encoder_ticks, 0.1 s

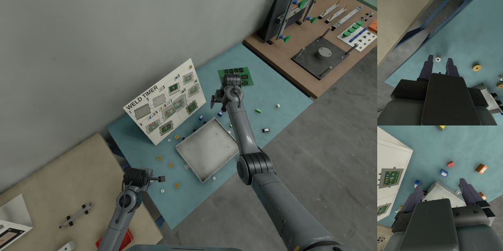R joints 38 -5 -7 52 8 -91 1, 631 -166 968, 0 0 -100, 0 -100 0, 94. L joints -33 7 -12 121 7 -87 87, 232 204 892, 0 0 -100, 99 -17 0, 35. Torso joints 607. Base. Camera 216 2 1715, 36 1 -93, 3 -100 0
2482,1986,1969,2641,2141,1018,2056,94,1670,2130,1911,3422,2131,1063,3037,35,607,0,0,2048

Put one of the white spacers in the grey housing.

2482,1986,1969,2640,2141,1018,2056,94,1670,2135,1897,3394,2137,1093,3046,21,607,0,0,2048
